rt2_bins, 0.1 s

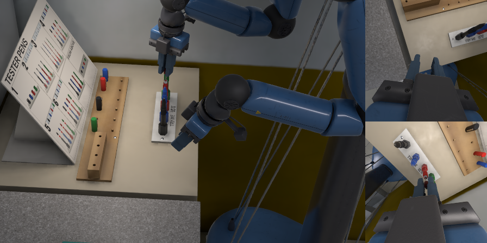R 408 -105 1015, 7 2 -100, 90 -43 6, 11. L 354 164 1004, 45 -22 -87, -43 -90 0, 30. Base. Camera 358 1171 1943, 0 -75 -66, -100 -4 5

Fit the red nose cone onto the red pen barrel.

0 128 128 127 127 130 128 255 128 128 128 128 128 128 175 128 128 128
